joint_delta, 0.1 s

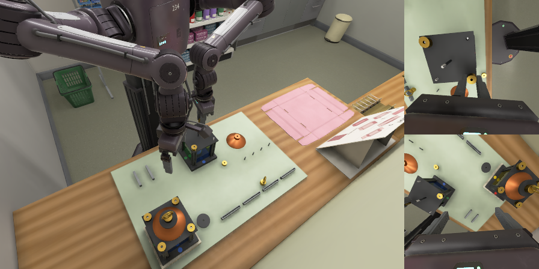R joints 138 53 -138 111 -73 22 115, 451 -302 282, 0 0 -100, 41 -91 0, 110. L joints 104 0 -110 103 -67 9 74, 362 -64 177, 0 -1 -100, -89 47 0, 22. Torso joints 820. Base. Camera 712 -543 818, -36 51 -78, 77 64 6

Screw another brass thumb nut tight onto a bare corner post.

L496501496499503496498495 B500500500
